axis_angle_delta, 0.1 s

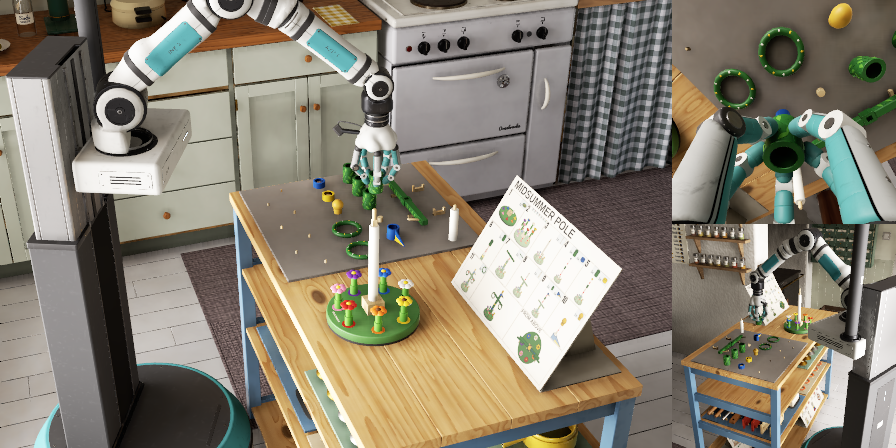R 640 141 973, 0 0 -100, 91 41 0, 30, tips 0 -23 146, 20 -7 146, 13 18 146, -13 19 146, -21 -7 145. Base. Camera 740 -1981 2073, -8 86 -50, 100 9 -1

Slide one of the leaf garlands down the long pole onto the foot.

position: -0.5 -4.5 2.9; rotation: -0.73 0.68 0.06 0.4; gripper: 1.5; thumb: 0.0 1.2 -0.6; index: -1.6 0.5 -0.8; middle: -0.9 -1.4 -0.8; ring: 0.9 -1.5 -0.9; little: 1.5 0.5 -0.8
base: 0.0 0.0 0.0
